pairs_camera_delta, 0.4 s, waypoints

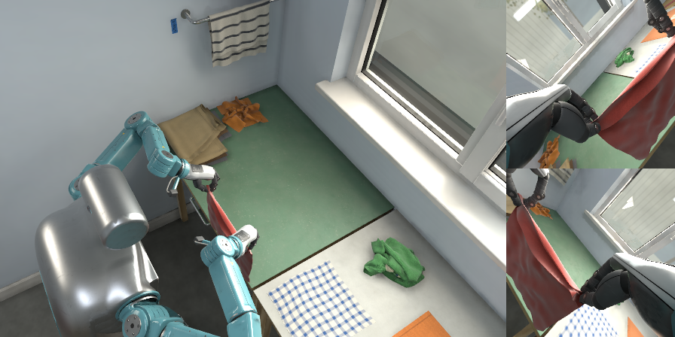R -19 241 1275, 8 51 85, 66 -67 34, 0, tips 14 35 125, 21 48 125, 4 51 126. L -150 69 1406, 13 57 81, -93 35 -9, 0, tips 15 -39 123, 21 -54 125, 4 -55 124. Base. Camera 2218, 3 -62 -78

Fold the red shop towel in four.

R: position x=-14 y=+15 z=+28 rotation rx=-1.1 ry=-0.7 rz=+0.5 thumb thumb_x=+2 thumb_y=+14 thumb_z=-4 index index_x=-1 index_y=-8 index_z=-2 middle middle_x=+0 middle_y=-5 middle_z=-2 | L: position x=-14 y=+15 z=+28 rotation rx=-0.7 ry=-0.9 rz=+0.7 grip=-1 thumb thumb_x=+1 thumb_y=-6 thumb_z=-2 index index_x=+0 index_y=+4 index_z=-2 middle middle_x=+0 middle_y=+0 middle_z=+0 | base forward=+0 left=+0 turn_left=+0.0
